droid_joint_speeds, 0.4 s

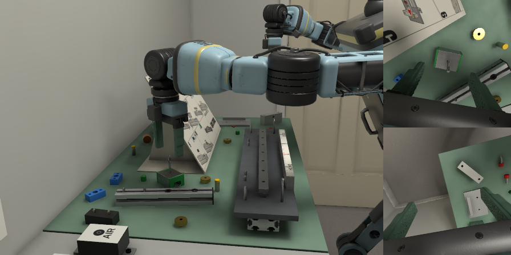R joints 127 79 -79 124 -75 107 -133, 369 -380 1066, 0 0 -100, 0 100 0, 110. L joints 115 32 -87 61 -91 93 -103, 639 280 959, -1 -1 -100, -75 66 0, 76. Torso joints 419. Base. Camera 415 1132 1268, 18 -94 -28, -98 -18 -3

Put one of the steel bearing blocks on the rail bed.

[0.00, 0.00, 0.00, 0.00, 0.00, 0.00, 0.00, 0.00, -0.09, 0.01, -0.02, -0.01, -0.04, -0.10, -0.02, 0.31, 0.000, 0.000, 0.000, 0.000]
